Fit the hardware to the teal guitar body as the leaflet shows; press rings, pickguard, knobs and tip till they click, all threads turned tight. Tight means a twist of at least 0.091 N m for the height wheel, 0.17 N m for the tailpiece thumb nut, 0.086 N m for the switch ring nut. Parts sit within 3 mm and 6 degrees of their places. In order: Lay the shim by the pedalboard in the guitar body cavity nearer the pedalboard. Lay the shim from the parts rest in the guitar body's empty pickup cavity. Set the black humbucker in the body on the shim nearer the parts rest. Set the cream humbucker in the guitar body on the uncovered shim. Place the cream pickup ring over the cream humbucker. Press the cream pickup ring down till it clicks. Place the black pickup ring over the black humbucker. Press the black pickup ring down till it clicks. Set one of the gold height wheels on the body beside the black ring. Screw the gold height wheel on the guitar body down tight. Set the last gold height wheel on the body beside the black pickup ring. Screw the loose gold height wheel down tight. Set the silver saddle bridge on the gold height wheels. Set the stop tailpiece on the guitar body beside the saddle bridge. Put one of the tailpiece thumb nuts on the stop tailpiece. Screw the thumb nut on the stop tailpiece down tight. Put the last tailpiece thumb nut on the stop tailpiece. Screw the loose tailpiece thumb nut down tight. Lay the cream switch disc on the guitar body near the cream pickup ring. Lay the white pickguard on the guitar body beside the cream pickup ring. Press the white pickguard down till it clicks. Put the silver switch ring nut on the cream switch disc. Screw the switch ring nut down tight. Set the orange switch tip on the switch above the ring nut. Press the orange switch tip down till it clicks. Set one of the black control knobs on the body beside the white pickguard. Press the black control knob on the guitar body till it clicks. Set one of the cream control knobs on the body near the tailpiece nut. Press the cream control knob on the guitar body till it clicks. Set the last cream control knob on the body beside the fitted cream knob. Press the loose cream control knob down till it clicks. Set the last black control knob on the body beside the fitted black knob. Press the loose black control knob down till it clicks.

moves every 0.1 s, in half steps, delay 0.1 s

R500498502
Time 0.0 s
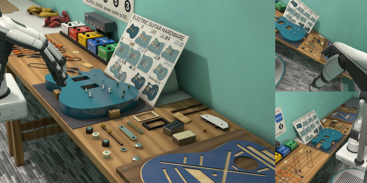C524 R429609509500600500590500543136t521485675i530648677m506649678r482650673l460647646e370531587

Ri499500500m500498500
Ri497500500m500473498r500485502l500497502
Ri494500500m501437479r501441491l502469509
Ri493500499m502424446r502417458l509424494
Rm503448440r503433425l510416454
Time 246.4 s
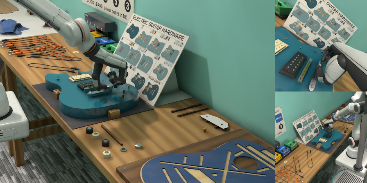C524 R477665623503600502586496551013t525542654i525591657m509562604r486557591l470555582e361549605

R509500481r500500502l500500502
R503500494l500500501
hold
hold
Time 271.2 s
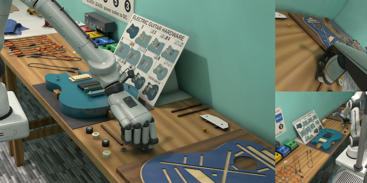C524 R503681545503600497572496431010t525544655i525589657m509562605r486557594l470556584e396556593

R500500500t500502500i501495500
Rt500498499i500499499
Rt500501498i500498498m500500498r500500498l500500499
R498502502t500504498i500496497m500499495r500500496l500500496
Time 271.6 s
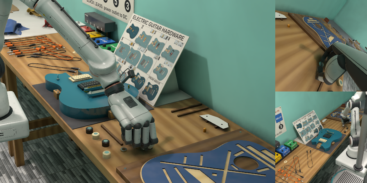C524 R503681544503600497572496431009t524544654i526586657m509562605r486557594l470556584e396556593

Rt501505498r500500496l501500496
Rt501506499i501494499m500500495r500500496l501501496
Rt501505499m500500495r500500496l501501496
Rm500500496r500501496
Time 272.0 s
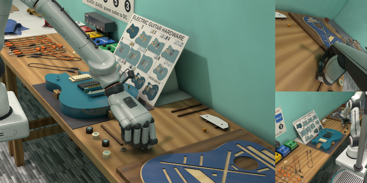C524 R503681545503600497572496431007t525545654i525585656m509561599r486557588l470556579e396556593

Rm500500496r500501496l500501497
Rt501506498m500500496r500501496l500501497
Rm500500496r500501496l500501497
Rm500501496r499501497l500501497
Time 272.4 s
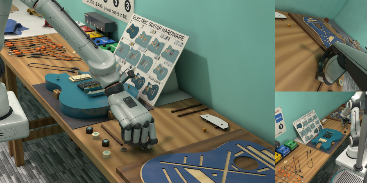C524 R503681544503600497572496431007t525545654i526585657m509561593r486558583l470558575e396556593

hold
Rm500502498r499502498l500501499
hold
hold
R500496500r500502499
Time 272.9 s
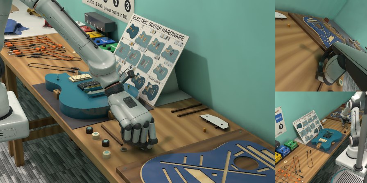C524 R503681544503600497572496431008t525545654i526585657m509563589r486560580l469559573e396556593

R500488502
R498480502
R498474502
R498468502500502500500
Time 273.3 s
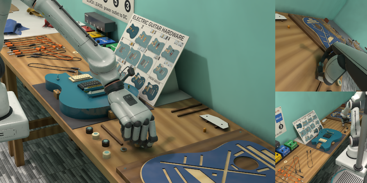C524 R503677545503600497572496431008t525545654i526585657m509563589r486561580l469559572e394555594

R494460509500506500500
R478442531500514500500
R461432558500522500500
R445442582500526500500
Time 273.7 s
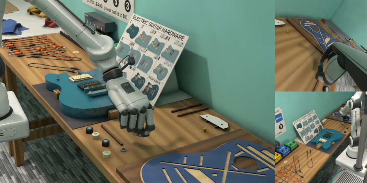C524 R499666551504600497565495424008t525545654i526585657m509563589r486561580l469559572e385552599

R434462596500530502500
R431478604500532502500
R430486607502532502500
R428494607503532505500
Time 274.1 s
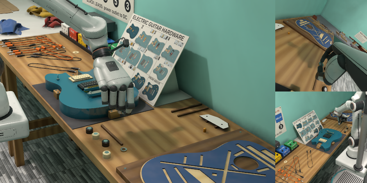C524 R485660572504600495545494411008t525545654i526585657m509563589r486561580l469559572e371550605

R429498605503532505500
R428500607503532505500
R428502607503532505500
R431502602503528505500
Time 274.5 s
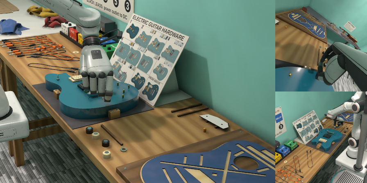C524 R469659595503600494522494403008t525545654i526585657m509563589r486561580l469559572e367549606

R437504592503526505500
R448508576503522505500
R461510560503518505500
R475510538503512505500
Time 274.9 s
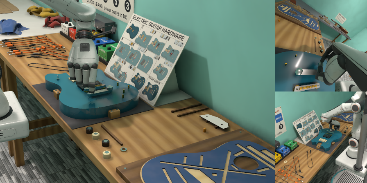C524 R458661611502600494506494400008t525545654i526585657m509563589r486561580l469559572e369549607

R486510522504508503500
R492508509
Rt500505499i501494497
hold
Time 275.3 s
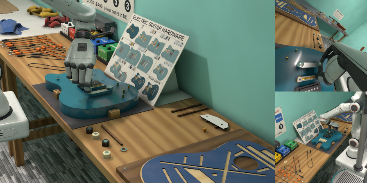C524 R456662614501600495502495400008t525545654i526585657m509563589r486561580l469559572e370550608

hold
hold
hold
R501500496
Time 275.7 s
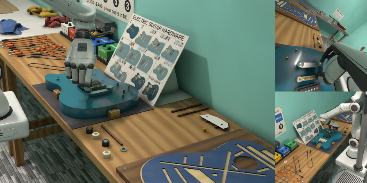C524 R456662614500600495502495400008t525545655i526585657m509563589r486561580l469559572e370550608

hold
hold
hold
R504500499502500500500
R508502499
